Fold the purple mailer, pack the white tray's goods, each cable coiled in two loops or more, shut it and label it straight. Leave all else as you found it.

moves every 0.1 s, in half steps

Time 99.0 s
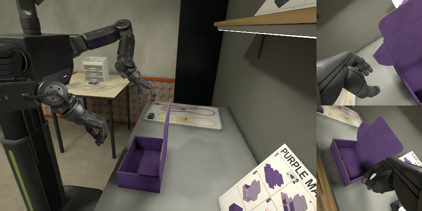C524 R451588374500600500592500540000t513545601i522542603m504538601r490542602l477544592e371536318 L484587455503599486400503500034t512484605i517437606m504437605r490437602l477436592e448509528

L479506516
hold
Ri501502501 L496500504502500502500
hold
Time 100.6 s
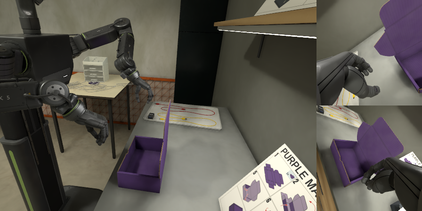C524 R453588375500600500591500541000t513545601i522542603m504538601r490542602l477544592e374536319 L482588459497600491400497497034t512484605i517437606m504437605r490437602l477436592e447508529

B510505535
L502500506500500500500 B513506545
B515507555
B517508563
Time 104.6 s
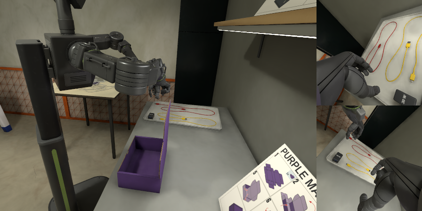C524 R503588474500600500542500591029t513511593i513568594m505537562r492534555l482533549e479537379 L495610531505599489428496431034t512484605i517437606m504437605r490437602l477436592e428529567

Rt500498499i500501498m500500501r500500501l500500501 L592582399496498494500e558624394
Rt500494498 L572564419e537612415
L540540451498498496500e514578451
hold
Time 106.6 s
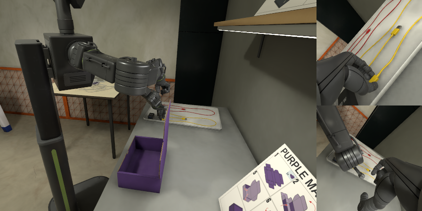C524 R503588474500600500542500591030t513511591i513569592m505537563r492534556l482533550e480537380 L508642516503600502457503410012t513475604i517450606m504450605r490453603l477449592e434569528

L498500504t500502500m500505500l500505500
L498474502i500499499m500505500l500505500
R504502506 L498440504500502498500e519452542
R529518534500498500500 L491410513498510498500t500491498i499505499m500500499e520420582
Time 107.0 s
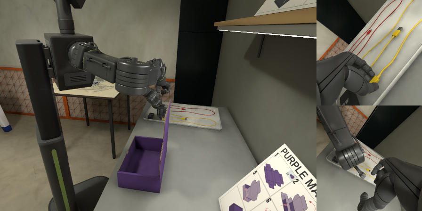C524 R503589474500600500542500591030t513511591i513569592m505537563r492534556l482533550e480537380 L508639516503600502457503410012t513477605i518450605m504455606r490457603l477455592e435567530

R559540567 L480396529494524498500t501485496i500508498m500500498e509406617
R583556593500496500500 L468392554490540499500t501482495i500509498m500502498e480414653
R594566607500496498500 L461386571486556499500t500488496i500506498m500506497e457404671
R598568612500496498500 L454382583482564497500t500493498m500504499e435400674
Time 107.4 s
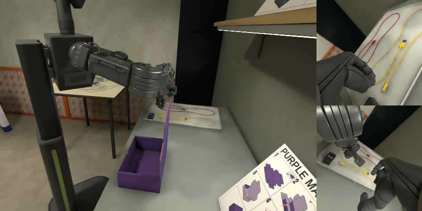C524 R515596486499600500541500591030t513511591i513569592m505537563r492534556l482533550e490543392 L505623522505600497441501419000t513464601i518456604m503456604r490457602l477456592e434553552

R598568612500496498500 L450380582482570497500t501494498i499505498m500502499
R598568610500496498500 L448380582480572496500t499503503i500501501m500501502
R600568610500494498500 L450384576482568497500t499502503
R600570610 L464412557486550495500i500503501
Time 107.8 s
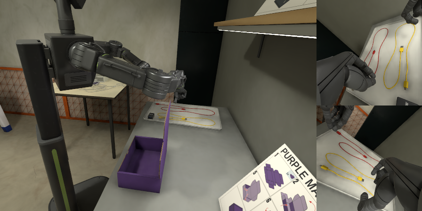C524 R531607504499600500538501592030t513511591i513569592m505537563r492534556l482533550e498552412 L498605535504599486415496447000t512466604i518456605m503458605r490457602l477456592e420539576

R574552582500496496500 L479448533492530497500t500498500i500502500
R543532547 Lt501494498i500504499m500502499
Lt502488495i499507497m500504498
Lt502485494i499509496m500504498
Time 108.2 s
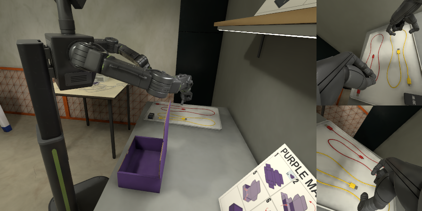C524 R541614514499600499536501593030t513511591i513569592m505537563r492534556l482533550e500556426 L496599539503598482409495458000t512464604i518457606m503459605r490457602l477456592e414535582

Lt501495499i500503499m500501500
Lt501498500
Li500502499
Li499503499
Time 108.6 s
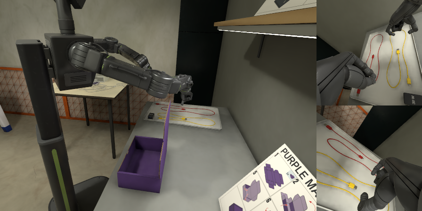C524 R541614514500600500536500593030t513511591i513569592m505537563r492534556l482533550e500556427 L496598539503598482409495458000t512464604i518457606m503459605r490457602l477456592e414535582

hold
L501510490502494500500t501498499i499502499m500499499r499499500l499499500
L508532477504482500500t500506500i500495500m500492500r499493500l498492501
L515552463506472500500t500514500i500487500m499482502r500486500l499489500
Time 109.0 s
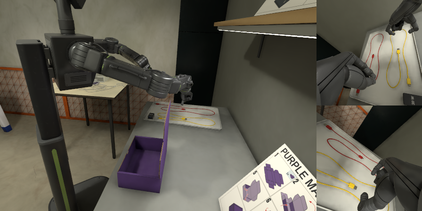C524 R541614514500600500536500593030t513511591i513569592m505537563r492534556l482533550e500556427 L496600538503598483411495456000t512465604i517456606m503457605r489456602l476454592e415536581

L519566455508464501500t500516501i500485500m500489500r500484500l500487500
L522570452508462501500m501490499r500490500
L520572449508460501500m501495499r500495500l501493500e562550420
L520570449510460501500t500502500
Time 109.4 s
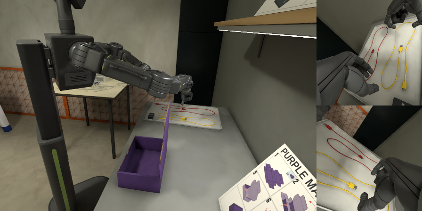C524 R541614514500600500536500593030t513511591i513569592m505537563r492534556l482533550e500556427 L500611531505599487421496438026t512480605i517441606m503442605r489441602l476441592e424544571

L520570449510460501500
L522570450510462501500
L520572449508462501500e534580398
L515560457508468501500e521576409
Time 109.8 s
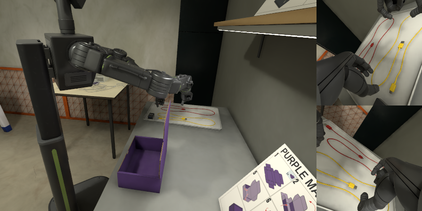C524 R541614514500600500536500593030t513511591i513569592m505537563r492534556l482533550e500556427 L504623523506600494436499423028t512481605i517441606m504440605r489440603l477439592e432553556

L506538472504478500500e509556440
hold
hold
hold
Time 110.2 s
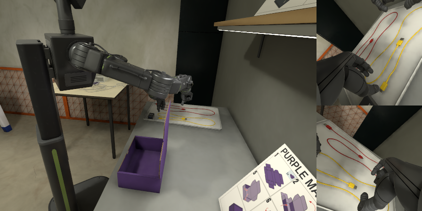C524 R541614514500600500536500593030t513511591i513569592m505537563r492534556l482533550e500556427 L505628520506600496444500417028t512481605i517441606m504440605r489440603l477439592e433560549

hold
hold
L496538500508494503500t500499500i500501500m500502500r500501500l500501500
L494576500512488505500e499554436
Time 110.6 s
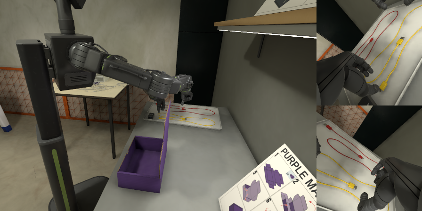C524 R541614514500600500536500593030t513511591i513569592m505537563r492534556l482533550e500556427 L505631520505600498445501416027t512481605i517441606m504441605r489440603l477439592e433561548

L492590497512488505500m500501500e491568427
L492578497e486562441
L494550500e489542463
L494526502e492524479
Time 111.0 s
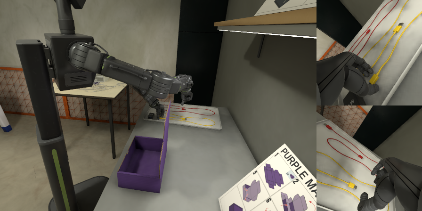C524 R541614514500600500536500593030t513511591i513569592m505537563r492534556l482533550e500556427 L505642519503600502449503414025t512480605i517442606m504442605r489441602l477439592e432570538

hold
Lt500495500i500506500m500505500r500506500l500505500
Lt500495500
Li500506500m500505500r500506500l500505500
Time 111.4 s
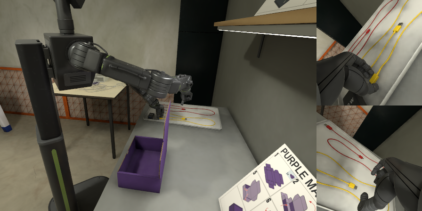C524 R541614514500600500536500593030t513511591i513569592m505537563r492534556l482533550e500556427 L504642519503600502449503414019t512478605i517447606m504446605r489446603l477444592e431571538

Lt500494500i500506500m500505500r500506500l500506500
Li500506500m500505500r500506500l500506500
Lt500493500i500507500m500505500r500506499l500506499
Lt500496499i500503499m500505500r500506499l500506499
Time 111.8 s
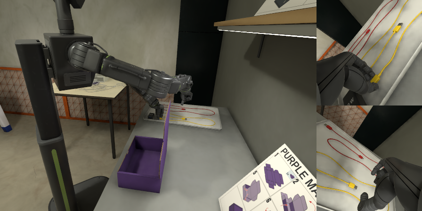C524 R541614514500600500536500593030t513511591i513569592m505537563r492534556l482533550e500556427 L504642519503600501449503414012t512477606i518452606m504452605r489453602l477451592e431571538

Li500501499m500505500r500506500l500506500
Lm500505500
Lt501490498i500505499m500500499r500504500l500504500
Lt501484496i500508498m500500498
